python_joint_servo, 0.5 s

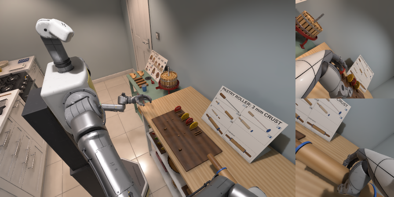R joints 12 78 -36 87 65 -29 24, 565 -654 973, 0 2 -100, 100 -10 0, 48, tips 13 17 134, 26 81 135, 7 81 135, -11 46 60. L joints -18 21 -19 97 -34 26 134, 464 163 984, 31 -95 0, -95 -31 -2, 59, tips 12 -13 134, 25 -88 136, 7 -89 135, -11 -89 132. Torso joints 908. Base. Camera 165 -694 1752, 27 73 -63, 90 -42 -10
right.servo_j([0.203, 1.370, -0.634, 1.520, 1.128, -0.510, 0.419])
right.gripper.move(0.048)
right.move_thumb(0.013, 0.017, 0.134)
right.move_index(0.026, 0.081, 0.135)
right.move_middle(0.007, 0.081, 0.135)
right.move_ring(-0.011, 0.046, 0.060)
left.servo_j([-0.314, 0.369, -0.339, 1.685, -0.587, 0.456, 2.346])
left.gripper.move(0.059)
left.move_thumb(0.012, -0.013, 0.134)
left.move_index(0.025, -0.088, 0.136)
left.move_middle(0.007, -0.089, 0.135)
left.move_ring(-0.011, -0.089, 0.132)
torso.move(0.908)
base.move(0.000, 0.000, 0.000)

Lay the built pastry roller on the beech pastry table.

right.servo_j([0.268, 1.315, -0.678, 1.340, 1.303, -0.475, 0.185])
right.gripper.move(0.033)
right.move_thumb(0.015, 0.053, 0.124)
right.move_index(0.024, 0.064, 0.132)
right.move_middle(0.006, 0.065, 0.130)
left.servo_j([-0.315, 0.369, -0.338, 1.684, -0.586, 0.459, 2.345])
left.gripper.move(0.060)
left.move_thumb(0.013, -0.013, 0.134)
left.move_index(0.025, -0.089, 0.136)
